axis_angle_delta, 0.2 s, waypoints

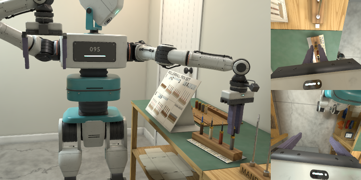R 350 -200 351, 0 0 -100, 0 100 0, 128. L 532 530 118, 0 0 -100, 24 -97 0, 21. Base. Camera 1437 -66 486, -96 20 -21, 20 98 3

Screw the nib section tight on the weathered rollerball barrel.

right position: 0.0 0.0 -0.1
left position: 0.0 0.0 0.1; rotation: 0.00 0.00 1.00 25.0
base: 0.0 0.0 0.0
